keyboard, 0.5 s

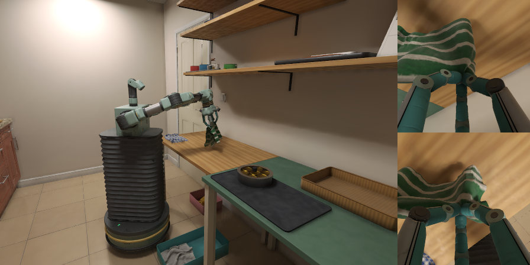R 91 332 1585, 20 98 -2, -67 12 -73, 3, tips 0 -14 143, 6 -1 144, -8 -1 145. L 127 332 1737, 20 98 -2, -29 8 95, 2, tips 0 4 146, 10 -7 143, -8 -9 146. Base. Camera 546, 0 24 97, 100 -1 0

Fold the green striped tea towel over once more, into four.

R> d20 f1 s10 k1 q7 l1 z11 L> d1 f1 s9 k1 q7 l2 z17
